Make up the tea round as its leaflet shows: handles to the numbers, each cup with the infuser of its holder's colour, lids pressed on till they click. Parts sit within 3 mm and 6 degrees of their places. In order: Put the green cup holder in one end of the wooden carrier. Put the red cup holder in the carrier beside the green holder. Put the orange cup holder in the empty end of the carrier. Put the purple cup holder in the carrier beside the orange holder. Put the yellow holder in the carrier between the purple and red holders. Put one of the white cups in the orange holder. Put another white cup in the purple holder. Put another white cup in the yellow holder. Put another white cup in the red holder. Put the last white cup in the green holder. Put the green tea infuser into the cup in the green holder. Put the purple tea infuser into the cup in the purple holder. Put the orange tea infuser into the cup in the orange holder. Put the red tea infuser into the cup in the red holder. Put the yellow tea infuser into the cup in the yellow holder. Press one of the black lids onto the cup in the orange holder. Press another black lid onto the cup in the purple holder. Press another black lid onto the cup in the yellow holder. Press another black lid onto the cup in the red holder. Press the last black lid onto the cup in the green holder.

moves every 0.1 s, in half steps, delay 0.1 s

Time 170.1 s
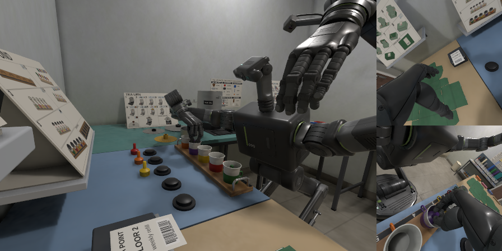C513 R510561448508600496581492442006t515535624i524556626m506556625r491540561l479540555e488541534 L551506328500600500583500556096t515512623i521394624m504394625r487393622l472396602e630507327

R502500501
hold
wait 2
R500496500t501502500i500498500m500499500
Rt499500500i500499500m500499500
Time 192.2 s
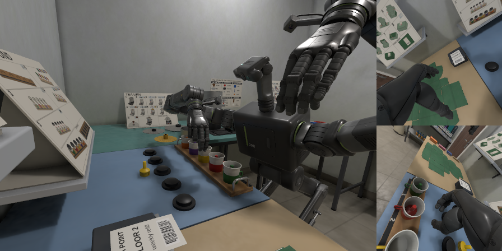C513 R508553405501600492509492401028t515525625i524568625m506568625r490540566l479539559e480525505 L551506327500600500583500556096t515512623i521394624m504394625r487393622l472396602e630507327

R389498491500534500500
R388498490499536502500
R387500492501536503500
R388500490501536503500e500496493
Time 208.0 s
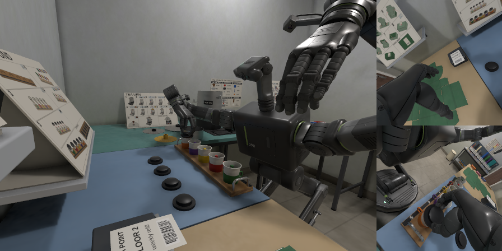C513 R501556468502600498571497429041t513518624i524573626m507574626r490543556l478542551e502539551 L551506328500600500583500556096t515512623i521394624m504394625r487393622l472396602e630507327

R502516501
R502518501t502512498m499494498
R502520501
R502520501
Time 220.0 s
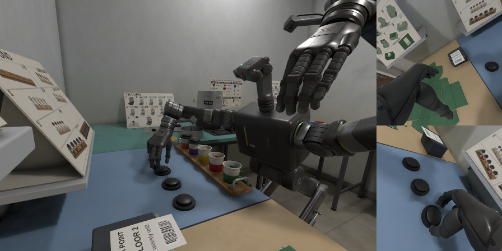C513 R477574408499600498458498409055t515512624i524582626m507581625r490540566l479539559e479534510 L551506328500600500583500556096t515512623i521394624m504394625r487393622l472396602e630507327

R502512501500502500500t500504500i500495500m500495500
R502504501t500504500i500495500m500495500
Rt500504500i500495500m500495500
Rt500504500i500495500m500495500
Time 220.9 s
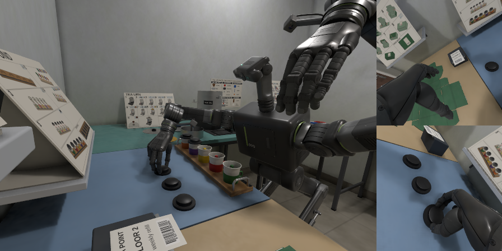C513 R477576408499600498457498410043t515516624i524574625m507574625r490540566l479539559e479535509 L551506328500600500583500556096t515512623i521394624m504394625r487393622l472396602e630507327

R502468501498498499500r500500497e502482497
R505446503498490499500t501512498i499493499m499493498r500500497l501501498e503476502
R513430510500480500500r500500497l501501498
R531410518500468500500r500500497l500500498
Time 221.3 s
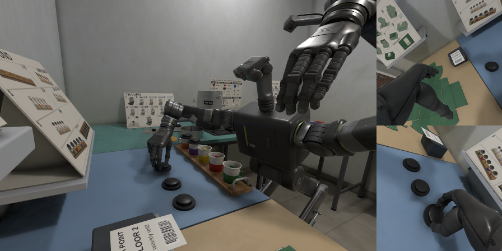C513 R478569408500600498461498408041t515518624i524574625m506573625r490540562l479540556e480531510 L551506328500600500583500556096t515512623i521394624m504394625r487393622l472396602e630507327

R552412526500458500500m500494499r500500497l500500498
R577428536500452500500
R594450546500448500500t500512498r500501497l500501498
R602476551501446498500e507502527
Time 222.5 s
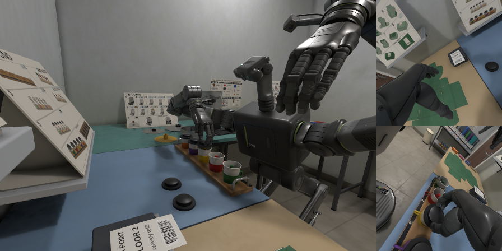C513 R520555428501600498542498409041t515518624i523574625m506573625r490543556l478542551e483530520 L551506328500600500583500556096t515512623i521394624m504394625r487393622l472396602e630507327

hold
hold
R502500497
R501504494
R500508496
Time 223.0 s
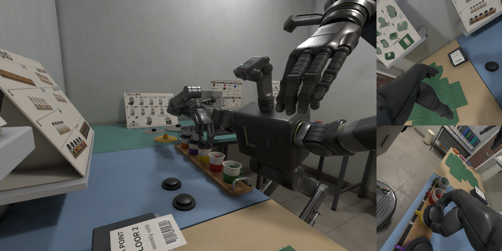C513 R520555428501600498542498409041t515518624i523574625m506573625r490543556l478542551e482530519 L551506328500600500583500556096t515512623i521394624m504394625r487393622l472396602e630507327

R501510498
R502514501
R501518503
R501518503
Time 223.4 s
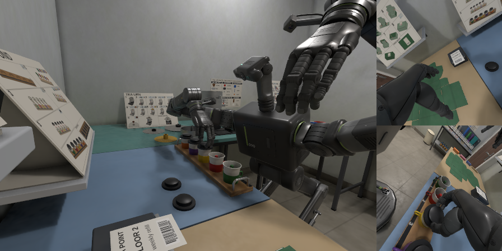C513 R520558427501600498542498409041t515517624i523574625m506573625r490543556l478542551e482532519 L551506328500600500583500556096t515512623i521394624m504394625r487393622l472396602e630507327

R501520503
R501520503
R501518503
R501510503e500500507
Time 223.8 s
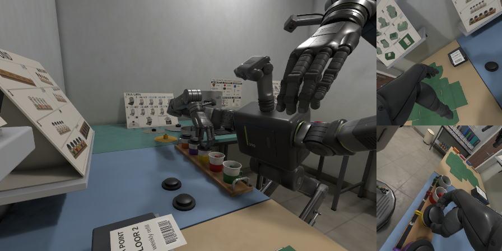C513 R520558427501600498541498409041t515517624i523573625m506572625r490543556l478542551e482532519 L551506328500600500583500556096t515512623i521394624m504394625r487393622l472396602e630507327

R501502503
R501500503
hold
R502500504
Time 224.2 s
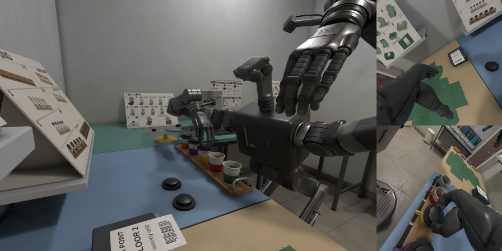C513 R520558427501600499542499409041t515517624i523573625m506572625r490543556l478542551e482531519 L550506327500600500583500556096t515512623i521394624m504394625r487393622l472396602e630508327

hold
hold
Rt501506499i500497499m500497499
R501498503t501500500i500499500m500499500
Rt500499500i500501500m500501500
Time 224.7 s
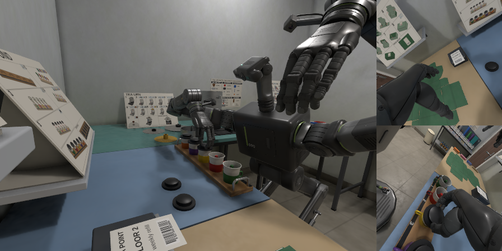C513 R520558427501600499542498409042t515516624i524573625m506572625r490543556l478542551e482531520 L551506328500600500583500556096t515512623i521394624m504394625r487393622l472396602e630507327

Rt500498500i500502500m500502500
Rt500498500i500503500m500503500
R500496500t500498500i500503500m500503500
R498488496t500493500i500509500m500510500r500500503l500499502
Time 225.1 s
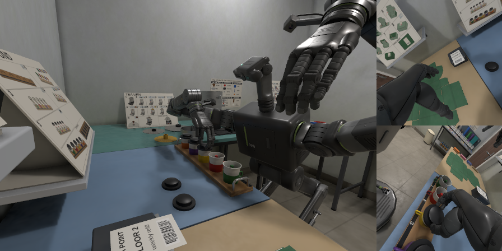C513 R520558428501600498542498409047t515514624i524576625m506575625r490543556l478542551e482531520 L551506328500600500583500556096t515512623i521394624m504394625r487393622l472396602e630507327

R493480489t500493500i500510500m500511500r500499504l501497503
R477476468499504502500r500497505l500498505
R460480446499512502500t500498500r500498505l500499503
R445486424498520499500r500500504l500500502
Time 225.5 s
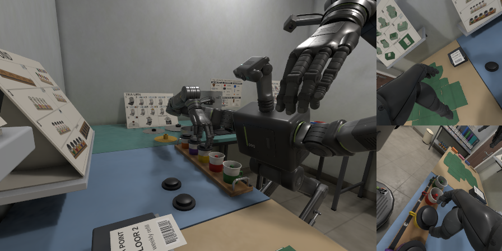C513 R515554421501600498539498408064t515507624i524586625m506586625r490540561l478539556e481529514 L551505328500600500583500556096t515512623i521394624m504394625r487393622l472396602e630507327

R436492412498526499500r500501503l501500502e488484433
R430496406499528502500r500500502e490482429
R430498406499530502500r500500502e493484429
R430506406499532502500l500500502e495492425
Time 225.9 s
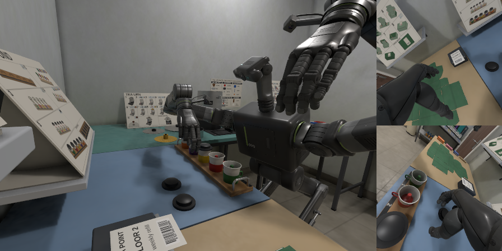C513 R502553402501600498521498402064t515507624i524586625m506586625r490541565l479539558e479526500 L551506327500600500583500556096t515512623i521394624m504394625r487393622l472396602e630507327

R432520410499532502500r500499501e497498429
R443546423499532502500r500499501
R457568443499530502500
R475572467496524502500
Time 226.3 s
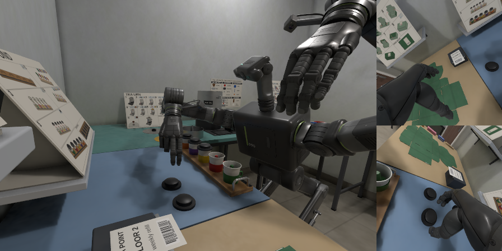C513 R490561386501600498499498400064t515507624i524586625m506586625r490540566l478539559e479528488 L551506327500600500583500556096t515512623i521394624m504394625r487393622l472396602e630507327

R489560487496518502500
R498536499
hold
hold
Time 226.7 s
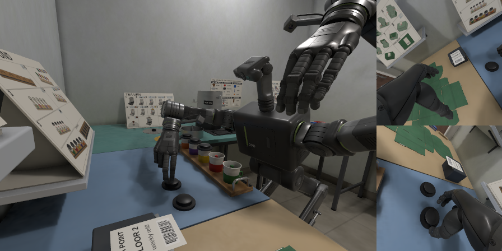C513 R489570384499600497491497400064t515507624i524586625m506586625r490540566l478539559e478531487 L551506328500600500583500556096t515512623i521394624m504394625r487393622l472396602e630507327

R501498503500500500500
hold
R501506503t500506500i500495500m500495500
R502522501
R502532501500502500500t500506500i500495500m500495500e498510499
R499528502t500505500i500495500m500495500
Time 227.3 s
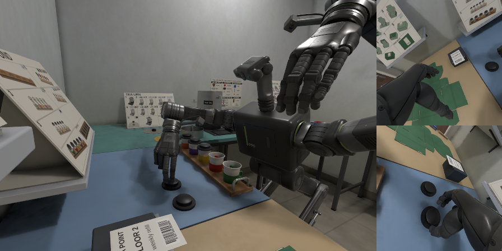C513 R489573384499600497491497400055t515512624i524582625m506582625r490540566l478539559e478533487 L551506327500600500583500556096t515512623i521394624m504394625r487393622l472396602e630507327

R499516502500500500500t500504500i500495500m500495500
R501506503t500504500i500495500m500495500
Rt500504500i500495500m500495500
Rt500504500i500495500m500495500
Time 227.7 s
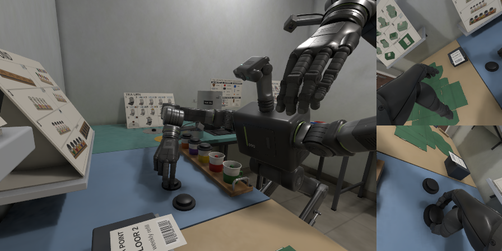C513 R489576384500600497491497400045t515517624i524576625m506576625r490540566l478539559e478533487 L551506327500600500583500556096t515512623i521394624m504394625r487393622l472396602e630507327

Rt500499500i500500501m500495500
Rt500502500i500499500m500499500
Rt501507499i500498499m500499499r500500499l501500499
Rt501512499i499495499m500497499r500500497l501500497
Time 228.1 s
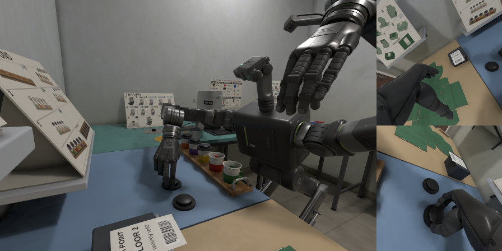C513 R489576384500600497491497400043t515517624i524575625m506574625r490540566l479539559e478533487 L551506327500600500583500556096t515512623i521394624m504394625r487393622l472396602e630507327

R501492503t501513498
R501478503i499494499m500494499r500500497
R503458502t501512498i500493499m500493498r500500497l501500498
R509436505500498500500i500492499l501501498
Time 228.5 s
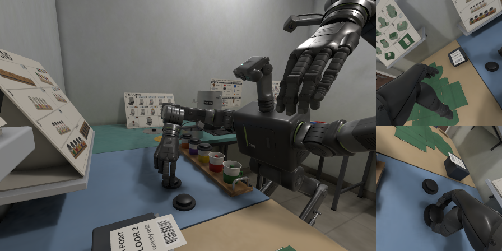C513 R489573384500600497491497400041t515519624i524575625m506574625r490540562l479539556e478532487 L551506327500600500583500556096t515512623i521394624m504394625r487393622l472396602e630507327

R522418513500494500500r500500497l500500498
R541408524501492498500i499493499r500500497l500500498e508454507
R564416537501490498500
R583438548500490500500m500494499r500501497l500501498
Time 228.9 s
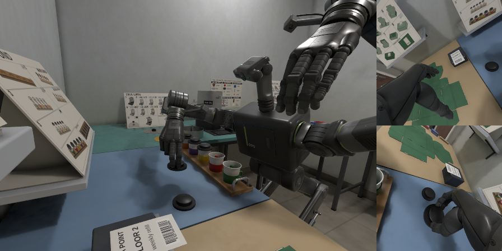C513 R496556388500600498496498400040t515518624i524574625m506573625r490540559l479539554e479523489 L551506327500600500583500556096t515512623i521394624m504394625r487393622l472396602e630507327

R595464556500490500500
R600486559500490500500e505480526
R600496559501490498500r499501499l500501499
R597502557501490498500
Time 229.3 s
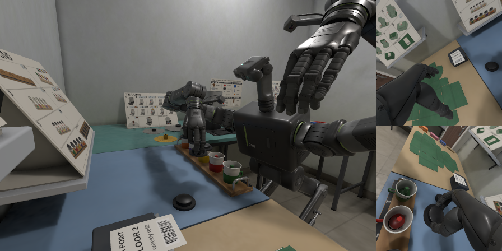C513 R516552400500600497503497400040t515518624i524574625m506573625r490541557l479541552e480519495 L551506327500600500583500556096t515512623i521394624m504394625r487393622l472396602e630507327

R583508548501490498500
R564514537r500502499l500501499
R540514523501496498500
R519508511
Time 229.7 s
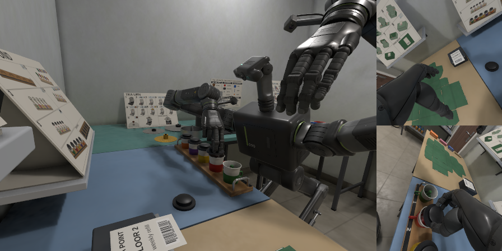C513 R529554407500600498508498400040t515518624i524574625m506573625r490542556l478542551e481518496 L551506327500600500583500556096t515512623i521394624m504394625r487393622l472396602e630507327

hold
hold
hold
R499500502
R498502499
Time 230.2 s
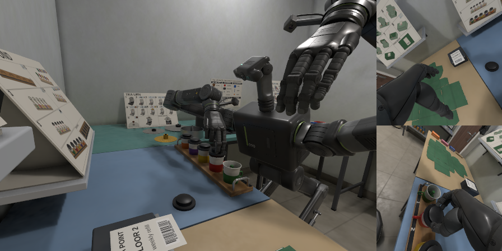C513 R530555408501600498508498400040t515518624i524574625m506573625r490543556l478542551e480519496 L551506327500600500583500556096t515512623i521394624m504394625r487393622l472396602e630507327

R498506499e500500500
R500510500
R501514503
R501518503
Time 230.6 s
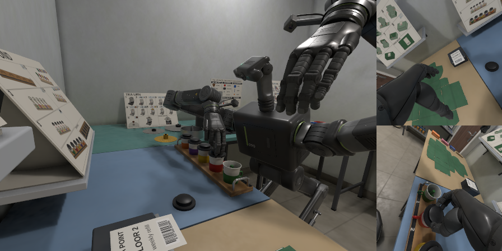C513 R529557407501600498508498400040t515518624i524574625m506573625r490543556l478542551e480519496 L551506327500600500583500556096t515512623i521394624m504394625r487393622l472396602e630507327

R501518503
R501518503
R501518503
hold
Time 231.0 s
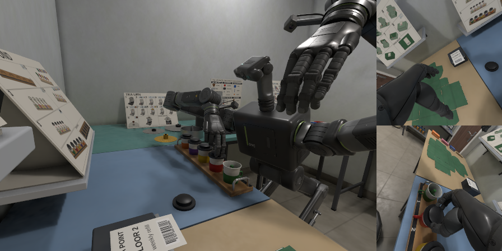C513 R530558407501600498508498400040t515518624i524573625m506573625r490543556l478542551e480520496 L551506328500600500583500556096t515512623i521394624m504394625r487393622l472396602e630507327

R501508503
R500500504
R500498504
hold
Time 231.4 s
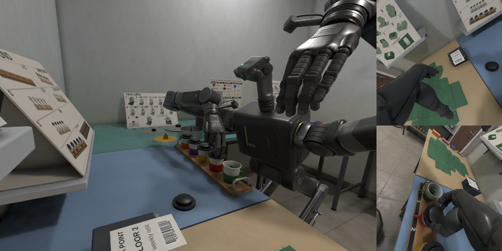C513 R529558407501600499508499400040t515518624i524573625m506573625r490543556l478542551e480520495 L551506327500600500583500556096t515512623i521394624m504394625r487393622l472396602e630507327

R502498504
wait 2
Rt500506499i500497499m500497499
Rt501500500i500500501m500499500
R501496503t500499500i500501500m500501500
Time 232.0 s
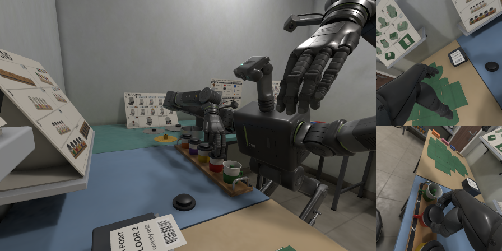C513 R529558407501600498508498400041t515517624i524574625m506573625r490543556l478542551e480520496 L551506327500600500583500556096t515512623i521394624m504394625r487393622l472396602e630507327

Rt500499500i500502500m500502500
Rt500498500i500502500m500503500
R500496500t500497500i500503500m500503500
R498488499t500492500i500508500m500509500r500499504l500498503
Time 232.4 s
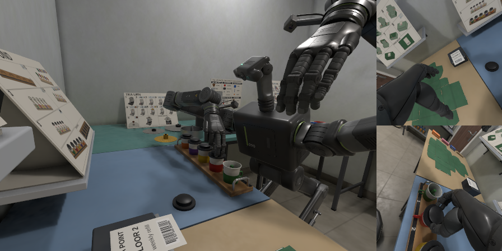C513 R529558407501600498508498400046t515515624i524576626m506575625r490543556l478542551e480520496 L551506327500600500583500556096t515512623i521394624m504394625r487393622l472396602e630507327

R495480493t500492500i500510500m500510500l500499503
R485476475499500502500r500498507l501498506
R470478452t500498500l500500504
R454486432r500501503e499500458
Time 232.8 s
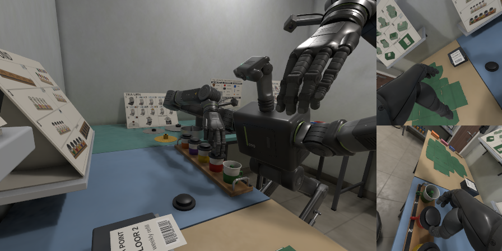C513 R527554404500600498508498400063t515507624i524586626m506585625r490541562l478540555e480518492 L551505328500600500583500556096t515512623i521394624m504394625r487393622l472396602e630507327

R445494419r500500502l500500502e501504447
R442498413r500500502e502508441
R443498411r500499503e504510438
R442498413r500499501l501500501
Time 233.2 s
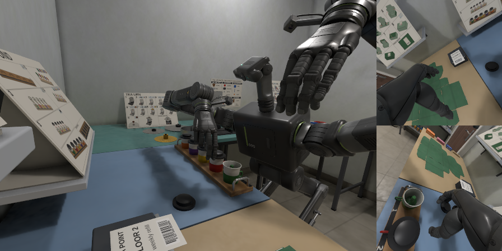C513 R516553387500600499508499400064t515507624i524586626m506586625r490541565l478540558e481519481 L551506327500600500583500556096t515512623i521394624m504394625r487393622l472396602e630507327

R443500411r500499501
R444508414497500501500
R446520418l500499501
R457548438e509530452
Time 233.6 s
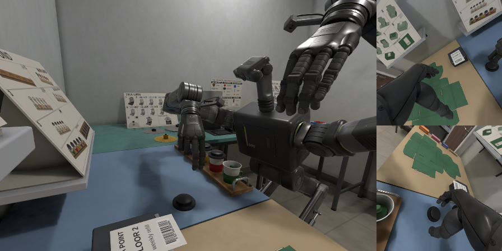C513 R505554369501600498508498400064t515507624i524586626m506586625r490540566l479540559e483523467 L551506327500600500583500556096t515512623i521394624m504394625r487393622l472396602e630507327

R472568461
R487570483
R496558495
R500532500
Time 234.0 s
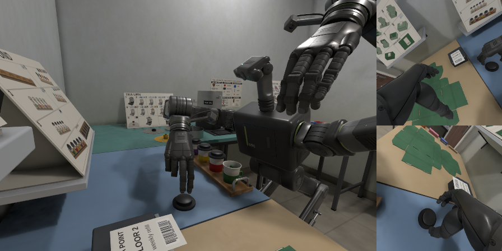C513 R500568361500600498508498400064t515507624i524586626m506586625r490540566l478539560e484530463 L551506327500600500583500556096t515512623i521394624m504394625r487393622l472396602e630507327

R502510501
hold
hold
hold
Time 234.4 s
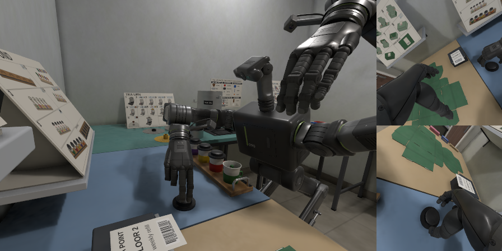C513 R500570361500600498508498400064t515507624i524586626m506586625r490540566l478539560e483531463 L551506327500600500583500556096t515512623i521394624m504394625r487393622l472396602e630507327

hold
hold
R498496503
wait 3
R501512503t500505500i499496500m500495500
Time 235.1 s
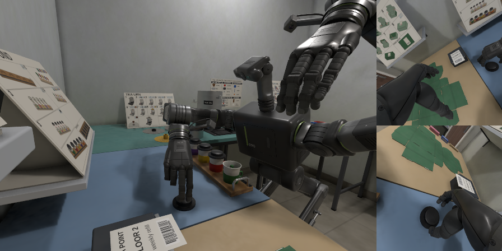C513 R500570361500600497508497400063t515508624i524586626m506586625r490540566l478539560e483531463 L551506327500600500583500556096t515512623i521394624m504394625r487393622l472396602e630507327

R501528503
R501534503t500505500m500495500
R501524503t500505500i500496500m500495500
R501512503t500504500i500496500m500495500
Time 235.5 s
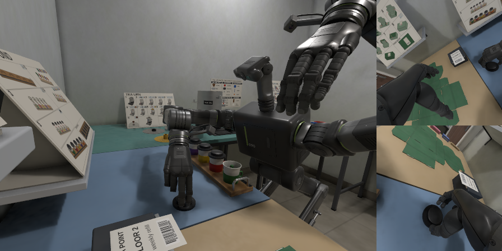C513 R500576361500600498508498400053t515513624i523582626m506580625r490540566l478539560e483534463 L551506327500600500583500556096t515512623i521394624m504394625r487393622l472396602e630507327

Rt500504500i500496500m500495500
Rt500504500i500495500m500495500
R501498503500498500500t500504500i500495500m500495500
Rt500504500i500494500m500495500
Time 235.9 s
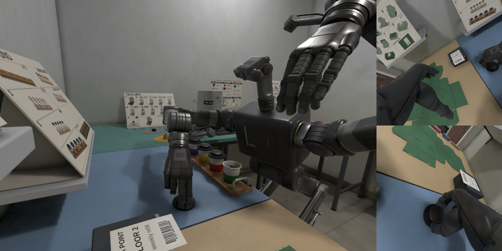C513 R500576361500600498509498400044t515517624i523576626m506575626r490540566l478539560e483534463 L551506327500600500583500556096t515512623i521394624m504394625r487393622l472396602e630507327

Rt500499500i500494500m501500500
Rt500504499i500498499m500498499
R501496503t500509499i500497499m500497499r500501498l501500498
R501484503t501515498i500496499m500494498r500500497
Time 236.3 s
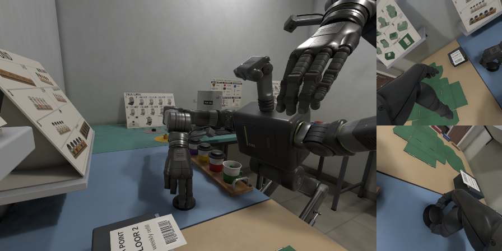C513 R500576361500600498509498400043t515516624i524574625m506573625r490540566l479539559e483534463 L551506327500600500583500556096t515512623i521394624m504394625r487393622l472396602e630507327

R502468504t501513498l501500497e502480497
R506444506t501512498i499494499m500493498r500500497l501500497
R513426510500496500500r500500497
R530410520500494500500r500500497l500500498
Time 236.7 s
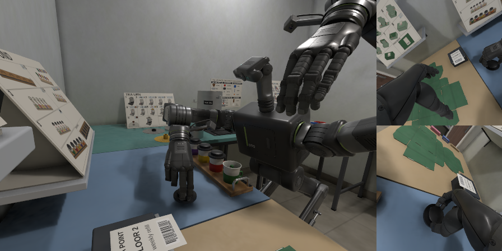C513 R501567362500600498510498401041t516518624i524574625m506573625r490540562l479539556e483529463 L551506327500600500583500556096t515512623i521394624m504394625r487393622l472396602e630507327

R550410534500492500500r500500497l500500498
R573428550500490500500e502456524
R587452560500488500500r500501497l500501498e499464530
R596476565500488500500e497476529
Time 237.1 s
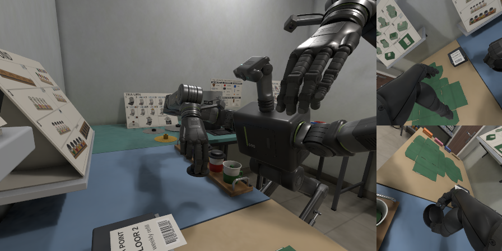C513 R514553370500600497517497401041t516518624i523574625m506573625r491540559l479539553e484520468 L551505327500600500583500556096t515512623i521394624m504394625r487393622l472396602e630507327

R596490565500490500500e498484524
R596498565500490500500m500494499r499501498l500501499e502482517
R590504560501490498500
R573512550501492498500
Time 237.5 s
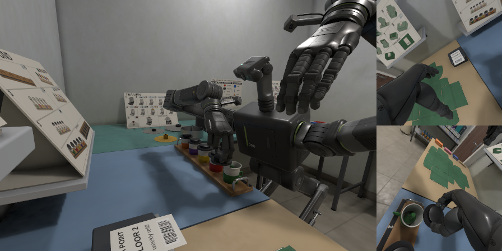C513 R533552383500600497523497403041t516518624i523574625m506573625r490541557l478541552e484517472 L551506328500600500583500556096t515512623i521394624m504394625r487393622l472396602e630507327

R551516535501494498500t500512498r500502499l500501499
R527512521
R511504509
hold
